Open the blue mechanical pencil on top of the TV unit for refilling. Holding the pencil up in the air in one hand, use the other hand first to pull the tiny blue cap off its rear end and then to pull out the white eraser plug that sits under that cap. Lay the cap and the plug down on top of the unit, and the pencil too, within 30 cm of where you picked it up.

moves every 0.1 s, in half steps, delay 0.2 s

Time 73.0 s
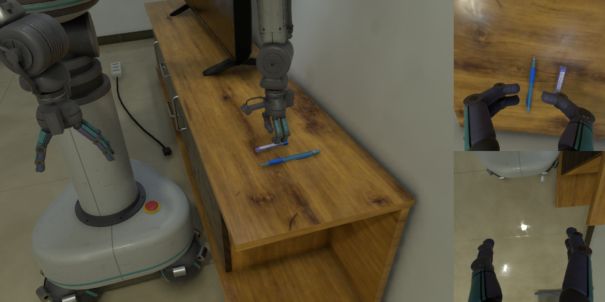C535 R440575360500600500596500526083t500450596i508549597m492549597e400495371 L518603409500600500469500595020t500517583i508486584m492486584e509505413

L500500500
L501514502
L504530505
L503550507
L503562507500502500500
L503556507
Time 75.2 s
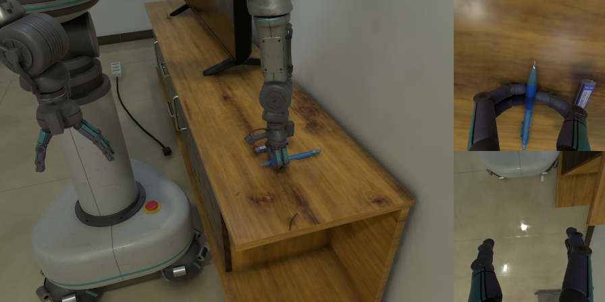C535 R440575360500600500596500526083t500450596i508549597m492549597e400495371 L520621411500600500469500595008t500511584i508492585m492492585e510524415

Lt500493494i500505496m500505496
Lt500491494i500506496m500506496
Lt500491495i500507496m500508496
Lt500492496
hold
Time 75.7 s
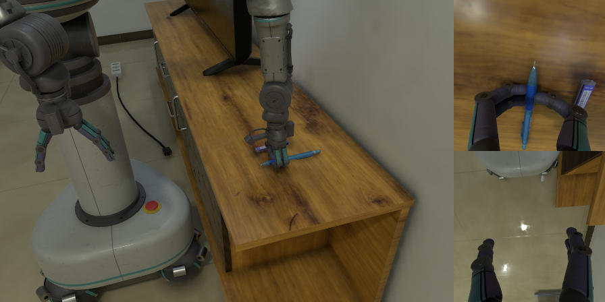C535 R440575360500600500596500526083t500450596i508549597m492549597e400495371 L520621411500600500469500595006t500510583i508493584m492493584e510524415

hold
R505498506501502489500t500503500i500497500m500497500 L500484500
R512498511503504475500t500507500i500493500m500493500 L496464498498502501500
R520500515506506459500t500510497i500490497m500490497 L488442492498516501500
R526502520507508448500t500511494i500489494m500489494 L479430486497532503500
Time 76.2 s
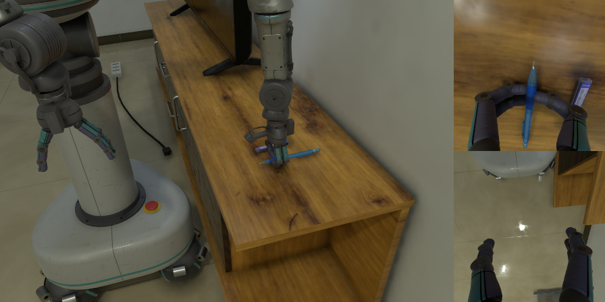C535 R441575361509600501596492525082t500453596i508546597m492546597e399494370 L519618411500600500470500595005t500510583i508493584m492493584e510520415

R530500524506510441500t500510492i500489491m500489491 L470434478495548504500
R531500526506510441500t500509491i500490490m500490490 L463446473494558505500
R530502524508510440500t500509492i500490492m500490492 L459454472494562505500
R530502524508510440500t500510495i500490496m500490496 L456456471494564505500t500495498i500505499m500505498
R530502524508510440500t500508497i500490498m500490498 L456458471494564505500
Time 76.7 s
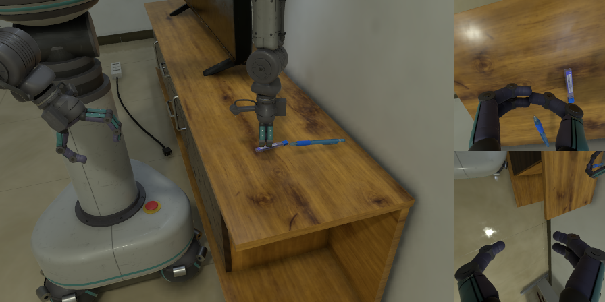C535 R449575366552585505584448516051t500467588i508530588m492530588e394494368 L512603406496600496507504600000t500504580i508498581m492498582e509507413

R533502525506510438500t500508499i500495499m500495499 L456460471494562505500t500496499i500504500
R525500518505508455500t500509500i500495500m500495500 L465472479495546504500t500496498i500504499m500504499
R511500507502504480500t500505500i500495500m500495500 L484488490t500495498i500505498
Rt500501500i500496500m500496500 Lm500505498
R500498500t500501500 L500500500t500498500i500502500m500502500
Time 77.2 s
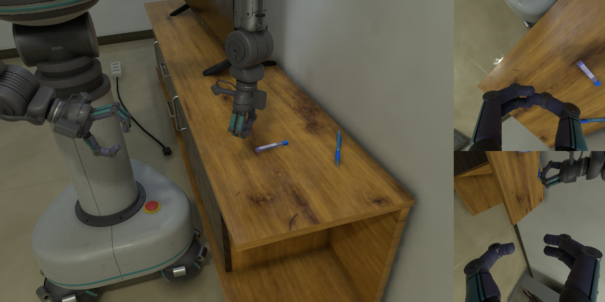C535 R457575372585552504552415506028t500480584i508520585m492520585e393504365 L502594399490599495554510584000t500503581i508500582m492500582e505497410

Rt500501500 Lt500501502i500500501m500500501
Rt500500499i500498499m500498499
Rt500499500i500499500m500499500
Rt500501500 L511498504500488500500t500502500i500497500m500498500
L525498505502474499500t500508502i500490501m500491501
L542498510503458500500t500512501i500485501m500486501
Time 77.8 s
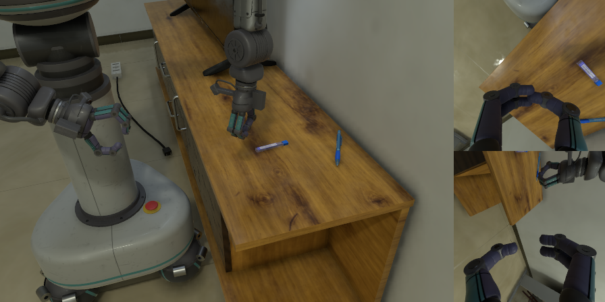C535 R457575372586552504551414506023t500481584i508516584m492516584e393505365 L502594399490599495554510584000t500504583i508500584m492499584e505496410

L554496513504444499500t500512501m500486501
L561496518504438499500i500491500
L561496518504436499500
L561496515504436499500
L561498515504436499500
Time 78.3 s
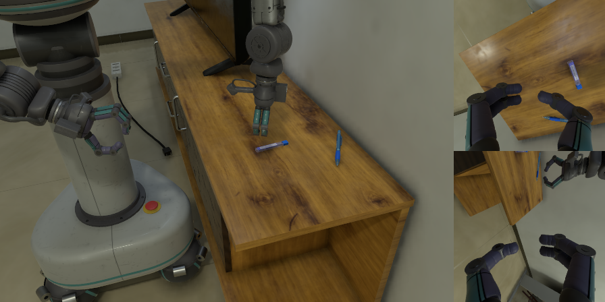C535 R457575372585552504551414506022t500482584i508516585m492516585e393505365 L513593402493600494516507598019t500516584i508486585m492486585e508497415

L559498516504436499500
L559498516504436499500
L559500516504436499500
L561500515504436499500
L561500515504436499500
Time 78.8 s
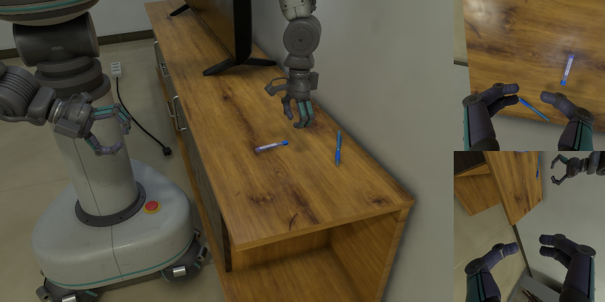C535 R457575372585552504552414506022t500483584i508516585m492516585e393505365 L530593406496600495458503591023t500518584i508484585m492484585e510499418

L559500516504436499500
L559500516504438499500
L559500516504440499500
L548500512503450497500
L533500509502466499500
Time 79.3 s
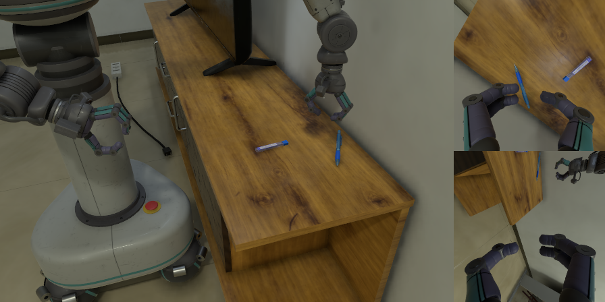C535 R457575372585552504552415506022t500483584i508516585m492516585e393505365 L547593411499600498412500547023t500518584i508484585m492484585e512509417

L517500505502482499500
hold
hold
L500500500
R500508500e500510500 L500508500e497512497
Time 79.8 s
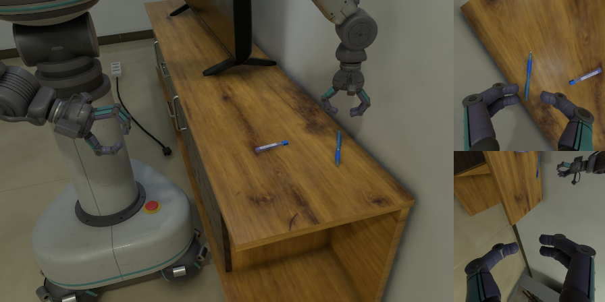C535 R457575372585552504552415506022t500483584i508516585m492516585e393505365 L553593413500600500403500526023t500518584i508484585m492484585e512513418

R500524500e500526500 L500524500e497526497
R500540500e500540500 L500540500e499542498
R500548500e500548500 L500548500e500550500
R500550500e502550499 L500550500e500550500
R498544501e502544499 L500544500e501544502
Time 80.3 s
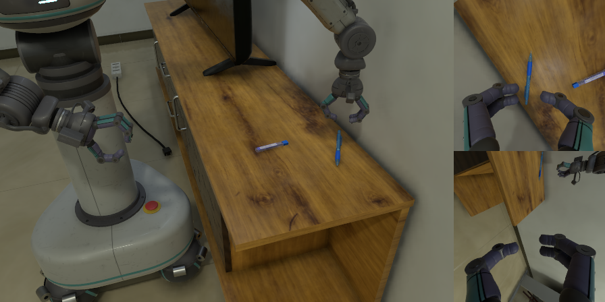C535 R457580372585552504552415506022t500483584i508516585m492516585e393510364 L553598413500600500404500526023t500518584i508484585m492484585e512519417

R498532501e500532500 L500532500e501532502
R500518500e498518501 L500516500e500518500
hold
hold
hold
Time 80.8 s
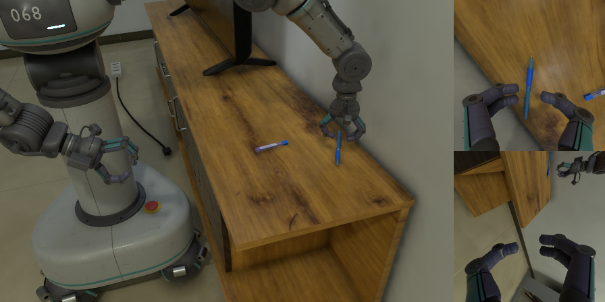C535 R457591372585552504552415506022t500483584i508516585m492516585e393520365 L554608413500600500404500526023t500518584i508484585m492484585e512528418

hold
L500518500
L500536500
L500546500
L500546500
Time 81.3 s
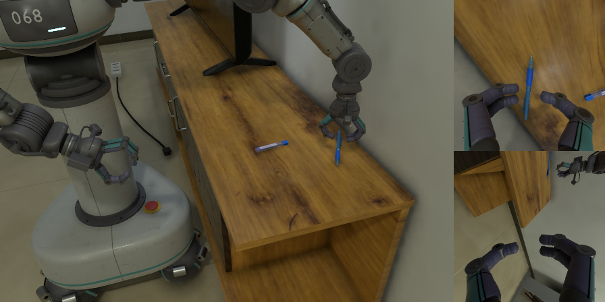C535 R457590372585552504552414506022t500483584i508516585m492516585e393520365 L554610413500600500404500527023t500518584i508484585m492484585e512530418

L500542500
L498532501
L498518501
hold
hold
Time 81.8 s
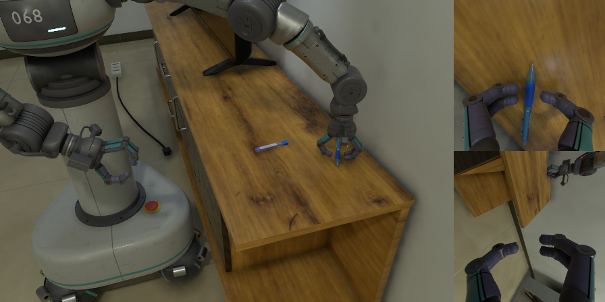C535 R457590372585552504552415506022t500483584i508516585m492516585e393520365 L554621413500600500404500527023t500518584i508484585m492484585e511542420

Lt500497500i500502500m500502500
Lt500494500i500505500m500505500
hold
Li500505500m500505500
Lt500497500i500505500m500506500
Li500505500m500505500
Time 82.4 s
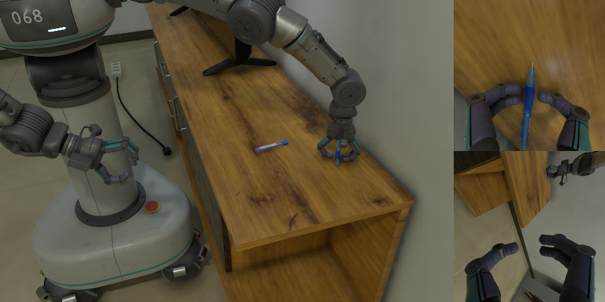C535 R457590372585552504552414506022t500483584i508516585m492516585e393520365 L553621413500600500404500527015t500513584i508487585m492487585e511543420

Lt500498500i500505500m500506500
Lt500502500i500505500m500501500
Lt500499498i500502498m500502498
Lt500495496i500503497m500504497
Lt500490494i500505496m500507496
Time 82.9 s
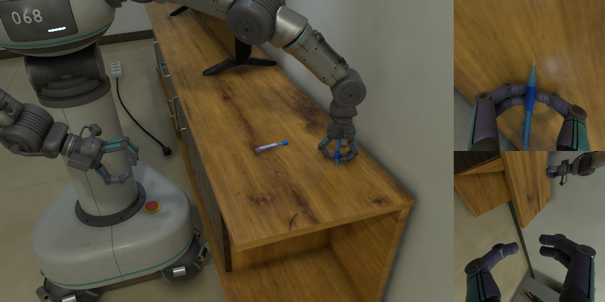C535 R457590372585552504552414506022t500483584i508516585m492516585e393520364 L553621413500600500404500527008t500512585i508492586m492492586e511543420

Lt500491494
Lt500491495i500507497m500507496
hold
Lt500492496m500508496
Li500507496
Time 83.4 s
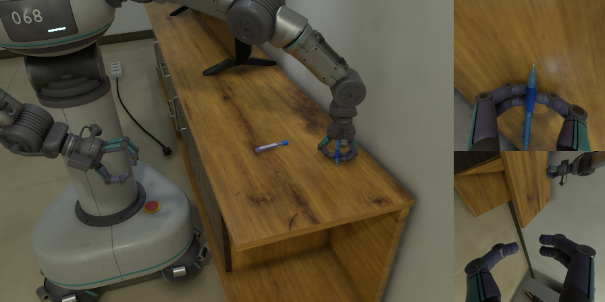C535 R457590372585552504552415506022t500483584i508516585m492516585e393520364 L553621413500600500404500527006t500510583i508493584m492493585e511543420

hold
R501500502500500497500 L500496500
R508500507501502486500 L500482500
R517500512503504472500 L497466497498504501500
R539504517504506458500 L485450494498518501500
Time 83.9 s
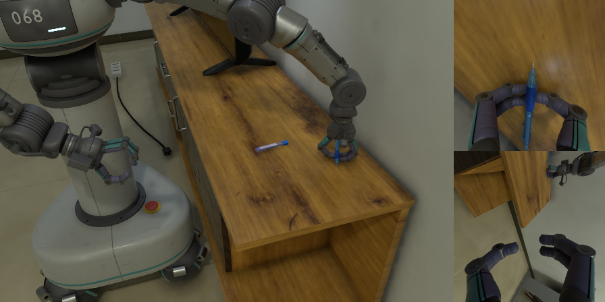C535 R457590372587550504550413506022t500483584i508516585m492516585e393522364 L553621413500600500404500527006t500510583i508493584m492493585e511541420

R556510519506508454500 L471442490498536501500
R554510513503506469500 L456452484496552501500
R543508506500502487500 L448470480493560501500
R525504503 L445480480493562501500
L445482480494564502500
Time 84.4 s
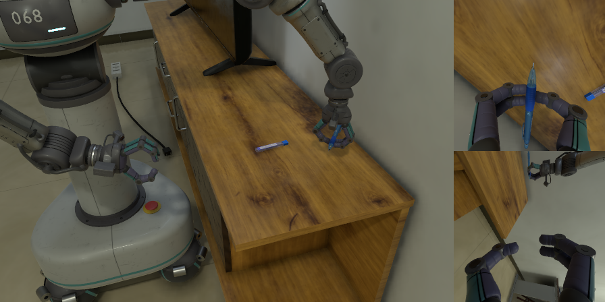C535 R467592376597522501522403500022t500483584i508516585m492516585e395536366 L548610411499600498413500549005t500510583i508493584m492493585e512525417

L445480480494564502500
L445480480493562501500
L445482480493562501500
L445484480494564502500
L444484478494564502500
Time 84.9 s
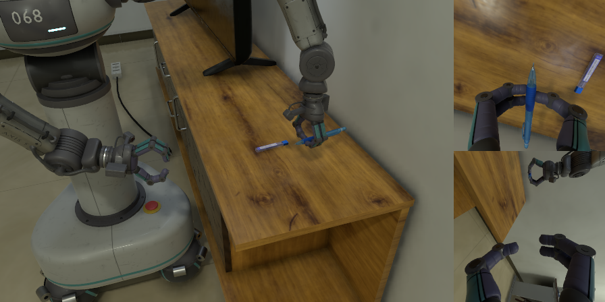C535 R471592376598521501521402500022t500483584i508516585m492516585e397538367 L533605405496600493454504589005t500510583i508493584m492493585e511513419

L442484480494562502500
L442486480493562501500
L442488480491564502500
L441488481491564502500
L441488481494562502500
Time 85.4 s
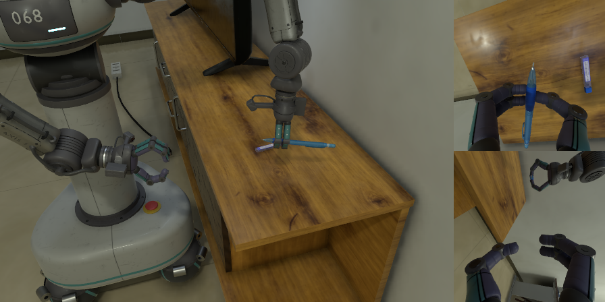C535 R471592376598521501521402501022t500483584i508516585m492516585e397538367 L518601399490599491511510599005t500510583i508493584m492493585e508507418

L437490479494562502500
L437492479493562501500
L435492480493564501500
L435492480493564501500
L435492480493562501500
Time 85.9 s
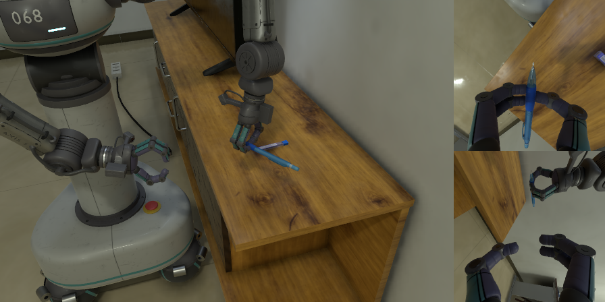C535 R471592376598521501521402501022t500483584i508516585m492516585e397538367 L502598393483598492563517576005t500510583i508493584m492493585e504503415

L435492480493562501500
L435492480494562502500
L438492481494560502500
L451494483496548501500
L467496488496532501500
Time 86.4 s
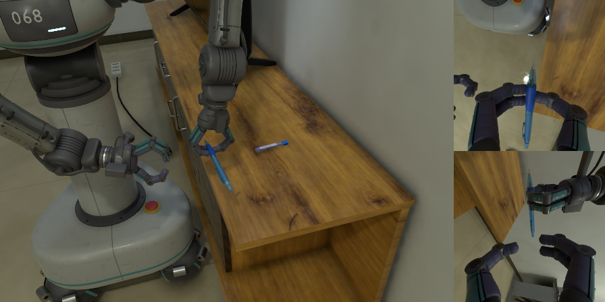C535 R471592376598521501521402501022t500483584i508516585m492516585e397538367 L485596388479598497594521527005t500510583i508493584m492493585e497501407

L485498494497516500500t500493497i500508495m500508495
hold
hold
hold
R510500500503500500500 Lt500491495i500506497m500507496
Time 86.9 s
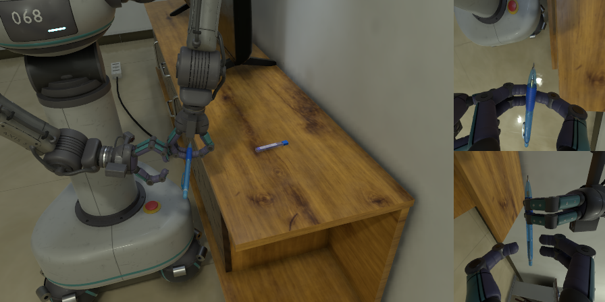C535 R471592376598521501521402500022t500483584i508516585m492516585e397538367 L477595385479598500598521500006t500511584i508494584m492494584e493501403

R522504498504500499500
R530506499506500498500
R533506499507498499500
R530504499506498501500
R524502498506500501500e506518508 Lt500491493m500506496
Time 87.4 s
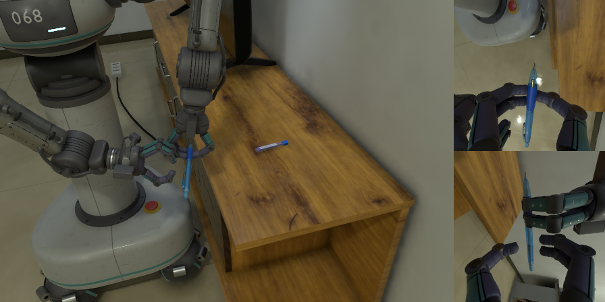C535 R475593376598520501520402497022t500483584i508516585m492516585e400541369 L477595385479598500598521501006t500511585i508494584m492494584e493501403

R514502499
hold
L498500501
Rt500502500i500498500m500498500
Rt500505500i500495500m500495500
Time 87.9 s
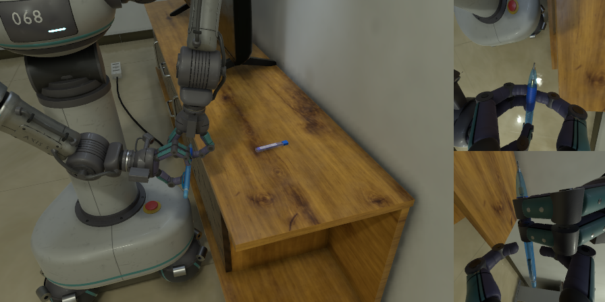C535 R480594376598521502521402494022t500483584i508516585m492516585e401543371 L477595385479598500598521501005t500510584i508494584m492494584e493501403

hold
Rt500504500i500495500m500495500
Rt500503500i500495500m500495500
Rt500503500i500495500m500495500
Rt500503500i500495500m500495500
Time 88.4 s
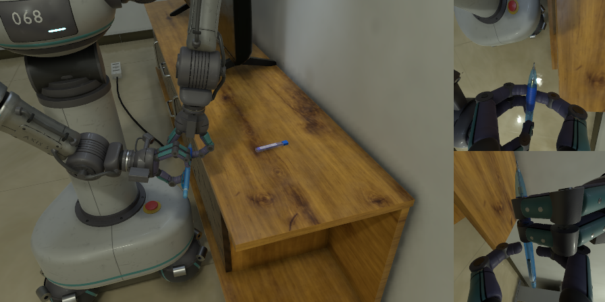C535 R480594376598521502521402494013t500487584i508511585m492511585e401543371 L477595385479598500598521501005t500510584i508494584m492494584e493501403

Rt500504500i500495500m500495500
Rt500500499i500499499m500499499
Rt500503497i500497498m500497498
Rt500507494i500495495m500495495
Rt500509493i500493495m500493495
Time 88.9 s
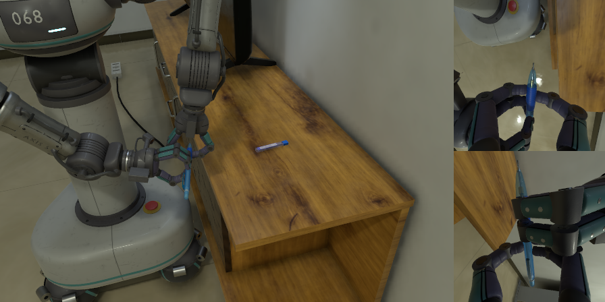C535 R480594376598521502521402494007t500489585i508507585m492507585e401543371 L477595385479598500598521501005t500510584i508494584m492494584e493501403

Rt500508495i500494496m500494496
Rt500508496i500493497m500493497
hold
hold
Ri500493496m500493496 Lt500495497i500503498m500504498
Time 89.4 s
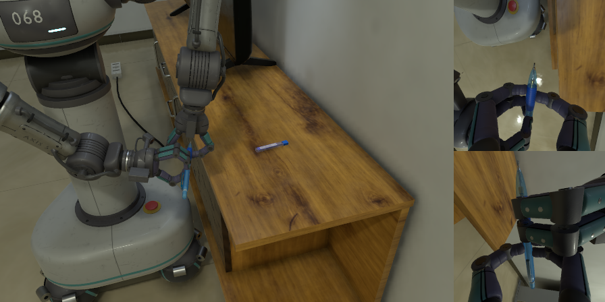C535 R480594376598521502521402494004t500491583i508506584m492506584e401543371 L477595385479598500598521501005t500510584i508493584m492493584e493501403

Lt500500499i500501500m500501500
Lt500501500i500499500m500499500
hold
Lt500501500i500499500m500499500
Li500499500m500499500
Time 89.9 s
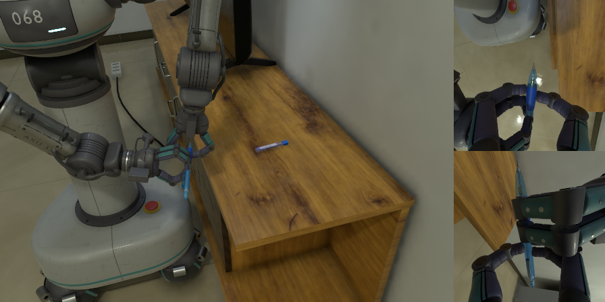C535 R480594376598521502521402494004t500490583i508506584m492506584e401543371 L477595385479598500598521501008t500512584i508493585m492493585e493501403

Lt500505500i500495500m500495500
Lt500507500i500492500m500492500
Lt500505500
Lt500502500
Lt500499500
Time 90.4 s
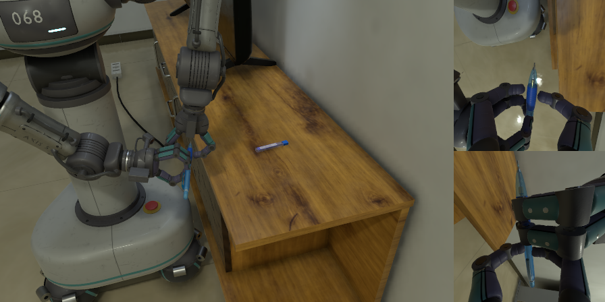C535 R480594376598521502521402494004t500490583i508506584m492506584e401543371 L477595385479598500598521501016t500516584i508489585m492489585e493501403

hold
hold
hold
Rt500510493i500491494m500491494 L503484500
Rt500516487i500486489m500486489 L507468499e497474515
Rt500518482i500483486m500483486 L512446498
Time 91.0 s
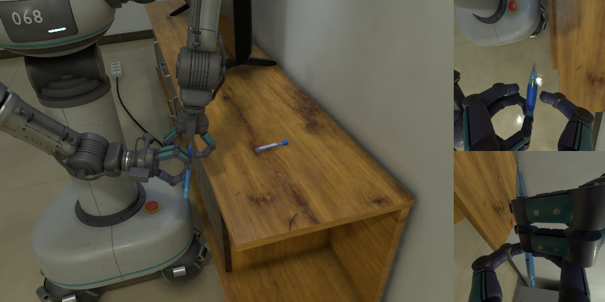C535 R480594376598521502521402494004t500490583i508506584m492506584e401543371 L477595385479598500598521501022t500517584i508484585m492484585e493501403

L515432490503494500500
Rt500519482i500482486m500482486 L514442466507476499500
L511464437513456497500
L507484422516446497500
L503496421517444499500t500497500i500502500m500502500
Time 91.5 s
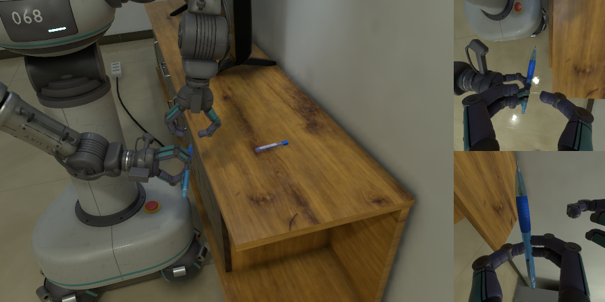C535 R480594376598521502521402494003t500491583i508506585m492506584e401543371 L481581380479598501597521513022t500517584i508484585m492484585e492492409

L501506422514446499500t500498499i500501499m500502499
L499518429514452499500t500493497i500505498m500505498
L492534449510466500500t500499500i500502500m500502500
L490546472504480499500t500497499i500503499m500503499
L491544489t500502501i500500501m500499501
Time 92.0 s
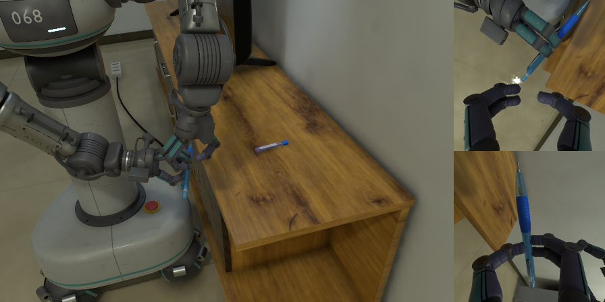C535 R480594376598521502521402494003t500491583i508505585m492506585e401543371 L481583360479598506580514559015t500513583i508486584m492487584e485500397

L495532497t500501501
L497516500m500499501
hold
L498500501
hold
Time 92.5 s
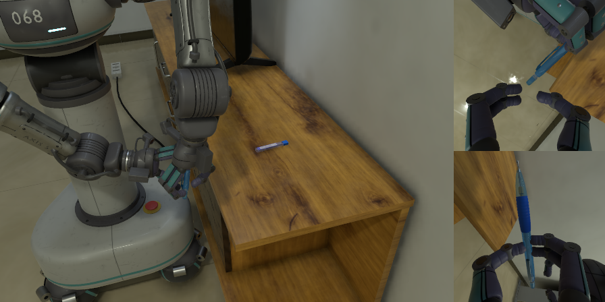C535 R480594376598521502521402494003t500491583i508505585m492506585e401543371 L480591358479598505576513563015t500514584i508487584m492487585e483508392

L500502500
Rt500519483i500482484m500482484 L498510501
L495518504
L494522505500502500500
L495520504
L497512503
L498504501
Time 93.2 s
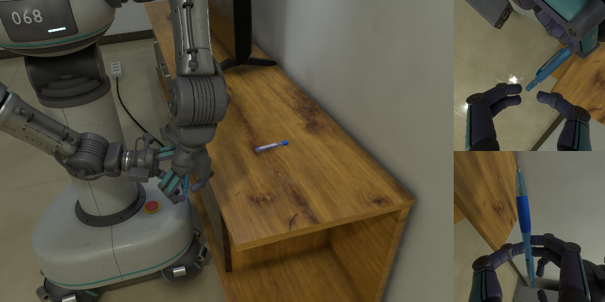C535 R480594376598521502521402494003t500491583i508505585m492506585e401543371 L479595358479598505577513563015t500514584i508487584m492487585e483510392

hold
L500500500
Lt500498500i500501500m500502500
Lt500495500i500505500m500505500
Lm500505500
Lt500496500m500505500
Lt500497500i500505500m500505500
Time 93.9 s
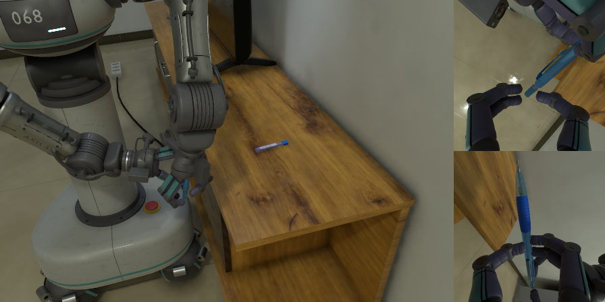C535 R480594376598521502521402494003t500491583i508505585m492506585e401543371 L478596359479598505577513562013t500512584i508488584m492488585e483511391

Lt500497500i500505500m500505500
Lt500497500m500505500
Lt500501500i500501500m500501500
Lt500494495i500506496m500505496
Lt500488488i500511491m500509492
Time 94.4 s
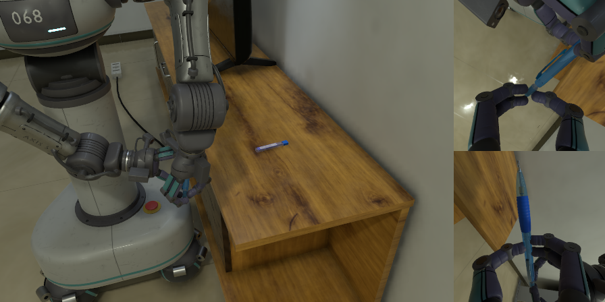C535 R480594376598521502521402494003t500491583i508506585m492505585e401543371 L478596359479598505577513562002t500508585i508493585m492495585e483511391

Lt500484484i500514488m500512489
Lt500485486i500514489m500509493
Lt500486488i500515490m500509495
Lt500486489i500516490
Rt500518484
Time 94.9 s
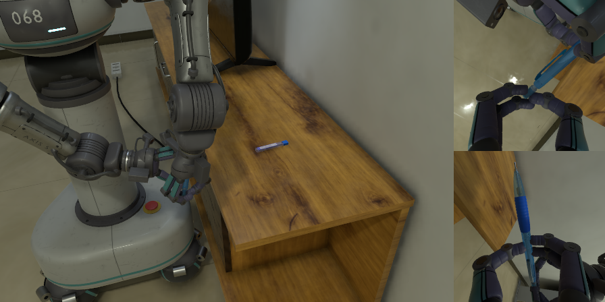C535 R480594376598521502521402494003t500491583i508505585m492506585e401543371 L478596359479598505577513562000t500505582i508494583m492502580e483511391

Lt500485487i500518488m500508494
L501498494
L498500488
L499500486
L499498483
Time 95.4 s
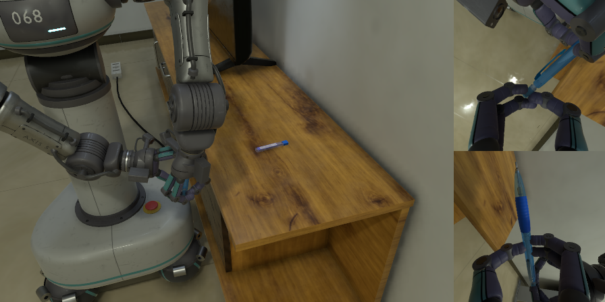C535 R480594376598521502521402494003t500491583i508505585m492506585e401543371 L478596358479598505577513562000t500504583i508494585m492504581e483511391

L501500482
L501500482
L499502483i500518486m500507493
L499500483
L500500490
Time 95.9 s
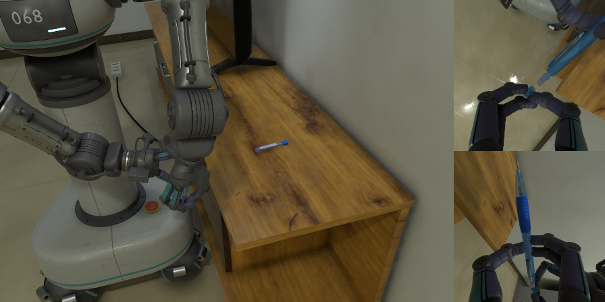C535 R480594376598521502521402494003t500491583i508505585m492505585e401543371 L478597354479598505577513562000t500504583i508494585m492505581e481514390

hold
hold
L516500500t500486488i500517487m500506494
L537500501t500488490i500516489m500504495
L562502506502500499500t500489492i500515490m500503496
